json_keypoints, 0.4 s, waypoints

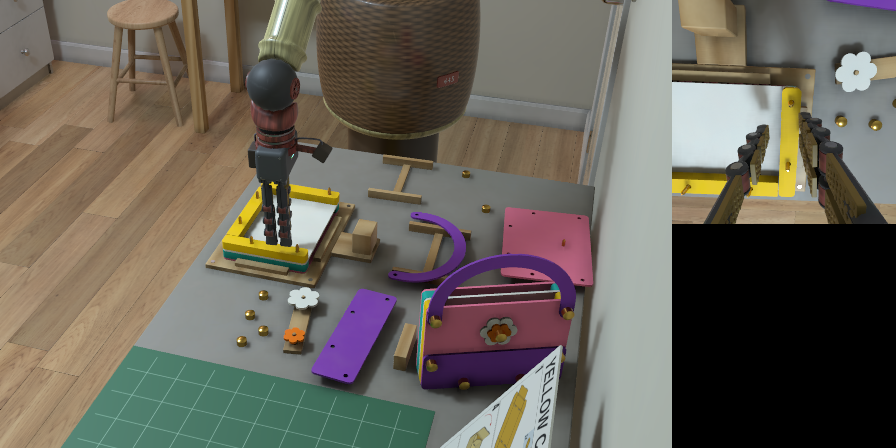R 477 -604 90, 1 2 -100, 71 -71 0, 34. Base. Camera 1582 -1210 973, -69 45 -57, 55 84 0
{"arm": {"points": [475.9, -605.6, 210.1, 457.8, -584.5, 90.2, 496.3, -622.9, 90.0]}, "base": [0.0, 0.0, 0.000]}

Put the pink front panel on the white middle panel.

{"arm": {"points": [553.2, -466.2, 231.7, 533.8, -458.2, 111.9, 571.2, -470.1, 111.5]}, "base": [0.2, 0.0, 0.000]}
